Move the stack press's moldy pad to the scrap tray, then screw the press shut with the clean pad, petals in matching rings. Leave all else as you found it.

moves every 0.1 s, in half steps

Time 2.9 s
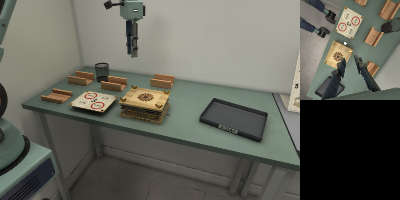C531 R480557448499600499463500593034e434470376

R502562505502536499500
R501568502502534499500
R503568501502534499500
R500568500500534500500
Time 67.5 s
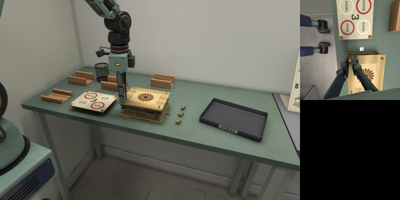C531 R471594421500600500509500600010e430465370

R502500499500400500500
R502500499500390500500
R502500499500388500500
R502500499500388500500
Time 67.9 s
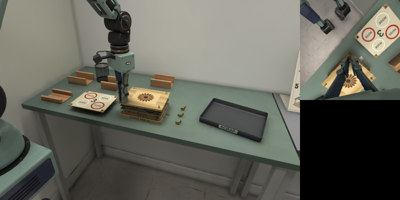C531 R471594421500600501428499569010e435465367

R502500499500414500510
R502500499500460500509
R502500499500490500500
hold
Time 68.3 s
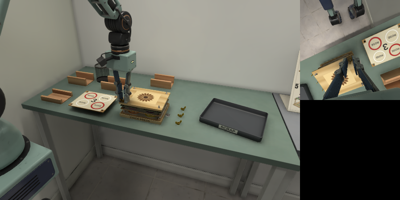C531 R472594421500600501411499546019e437465365

hold
hold
R506500513
R511500526
R516502530
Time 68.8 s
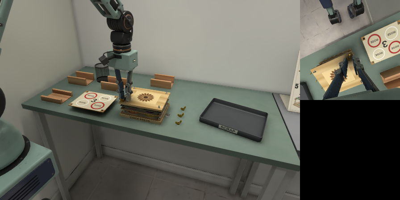C531 R473594424500600501411499546019e438466367

R514502527
R510500517500500500500
hold
hold
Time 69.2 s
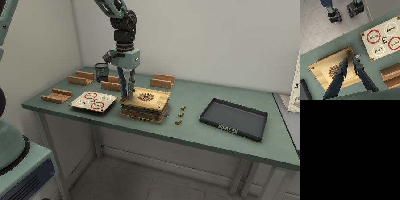C531 R475594427499600500411499546019e440468370

R500500500500500500481
hold
hold
hold
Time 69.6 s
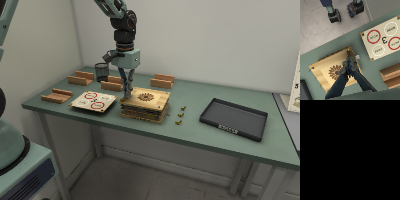C531 R475594427499600500411499546000e440468370

hold
hold
R482498508
R463494510
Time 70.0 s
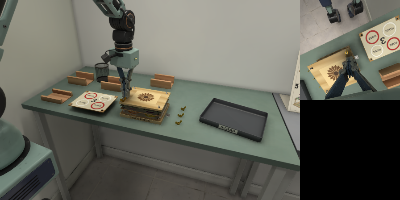C531 R472594428499600500411499546000e439468370

R457496486
R462498458500498500500
R478498446
R497500449500498500500
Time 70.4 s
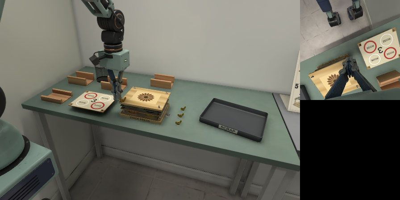C531 R466593420500600501411500545000e434463365

R522500460500498500500
R539500470498498501500
R546500486498498501500
R539500505
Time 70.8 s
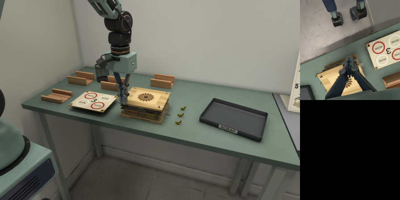C531 R472593415499600500410499544000e437463362

R531500526500498500500
R525500542
R513500545501498497500
R495500537499496498500
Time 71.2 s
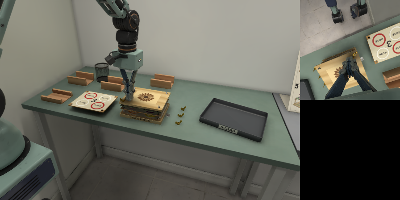C531 R477593422500600500409500542000e440466366

R474500531
R458500525502498499500
R455500511503498501500
R461498495500498500500
